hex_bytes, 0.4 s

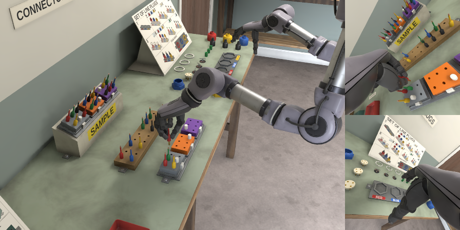R 321 644 1503, -19 97 13, -74 -23 63, 96, tips 15 -12 123, 26 105 124, 5 106 125, -16 106 122, -40 102 103. L -10 682 898, -7 98 -20, 96 1 -27, 2, tips 15 -38 123, 21 -54 125, 5 -56 125, -12 -42 57, -28 -40 51. Base. Camera 786, 0 56 83, 100 0 0

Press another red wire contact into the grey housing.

80080080080080080000080080080080080080080080080080080080080080080080195A9047ED8027E4FFF80080080080080080080080D7F38007F07FB800800800800800800
